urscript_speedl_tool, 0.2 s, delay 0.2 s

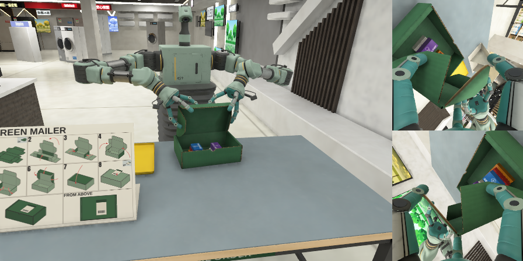R -23 343 997, 77 57 -29, -8 54 84, 118, tips 0 -69 147, 60 33 147, -55 32 147. L 125 343 1032, -48 68 -55, 26 -49 -83, 126, tips 0 70 147, 62 -36 146, -61 -36 146. Base. Camera 553, 1 39 92, 100 -2 0

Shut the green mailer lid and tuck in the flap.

speedl(in_tool([0.050, -0.030, 0.054, -0.31, 0.10, 0.36]), a=5) # right
rq_move(40) # right
set_thumb([0.000, 0.000, 0.000]) # right
set_index([0.005, 0.003, -0.001]) # right
set_middle([-0.007, 0.006, -0.001]) # right
speedl(in_tool([0.038, 0.036, 0.054, 0.38, -0.01, -0.34]), a=5) # left
rq_move(57) # left
set_thumb([0.000, 0.000, 0.000]) # left
set_index([0.000, 0.000, 0.000]) # left
set_middle([0.007, 0.005, 0.001]) # left
set_base([0.000, 0.000, 0.00])
